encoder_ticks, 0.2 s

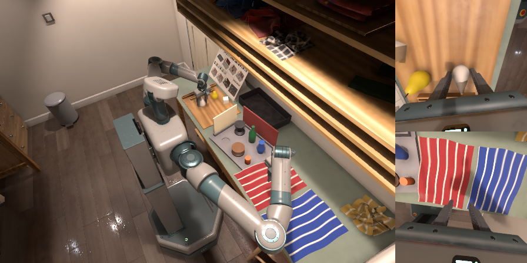R joints 86 80 -78 130 95 -97 52, 415 -419 187, 0 0 -100, -2 -100 0, 49. L joints 85 73 -104 117 74 -82 -35, 467 475 29, -2 17 -99, -99 -13 0, 60. Torso joints 649. Base. Camera -90 -838 1318, 23 62 -75, 88 -46 -11
3030,2961,1161,3533,3128,948,2638,49,3019,2880,861,3385,2889,1115,1645,60,649,0,0,2048

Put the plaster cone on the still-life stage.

3030,2961,1161,3533,3128,947,2638,49,3019,2880,861,3385,2889,1115,1645,55,649,0,0,2048
